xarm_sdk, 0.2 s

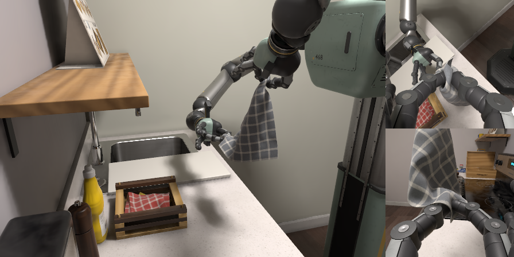R 492 7 1151, -9 99 6, 99 9 10, 0, tips 0 -7 146, 23 78 145, 0 9 148, -23 78 145. L 437 152 1348, -24 -76 -60, -70 57 -44, 0, tips 0 9 146, 23 -77 146, 0 -7 149, -23 -77 145. Base. Camera 774 753 1465, -23 -91 -33, -97 25 -1
right.set_servo_cartesian([491.8, 7.3, 1150.8, 57.8, -83.5, -142.7])
right.set_gripper_position(0)
right.move_thumb(0.0, -7.3, 146.5)
right.move_index(23.0, 78.0, 144.6)
right.move_middle(0.0, 9.1, 147.8)
right.move_ring(-23.0, 77.7, 144.9)
left.set_servo_cartesian([436.7, 152.3, 1347.8, -144.1, -41.8, -154.9])
left.set_gripper_position(0)
left.move_thumb(0.0, 9.3, 145.5)
left.move_index(23.0, -77.3, 145.6)
left.move_middle(0.0, -7.4, 148.6)
left.move_ring(-23.0, -77.4, 145.5)
base.move(0.0, 0.0, 0.0)

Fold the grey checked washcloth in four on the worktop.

right.set_servo_cartesian([491.2, -7.7, 1160.4, 109.1, -82.8, -194.3])
right.move_thumb(0.0, 23.2, 126.0)
right.move_index(23.0, 77.7, 144.7)
right.move_middle(0.0, -34.5, 115.5)
right.move_ring(-23.0, 77.8, 144.8)
left.set_servo_cartesian([438.4, 164.1, 1327.7, -143.6, -44.7, -152.5])
left.move_thumb(0.0, -7.1, 137.8)
left.move_index(23.0, -77.2, 145.6)
left.move_middle(0.0, 18.5, 134.7)
left.move_ring(-23.0, -77.3, 145.5)
